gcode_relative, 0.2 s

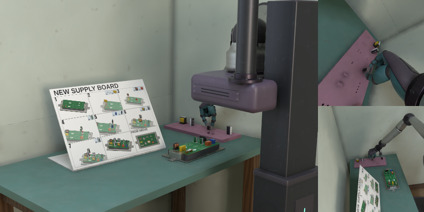R 589 -346 47, 2 -21 -98, 99 11 0, 10, tips 15 29 124, 15 65 126, 7 44 69, -10 41 61, -22 40 55. Base. Camera -822 1010 513, 78 -59 -20, -60 -80 0

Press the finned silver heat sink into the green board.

G91 G1 X-1.3 Y0.9 Z10.2 A0.0 B0.0 C1.0 S0.0
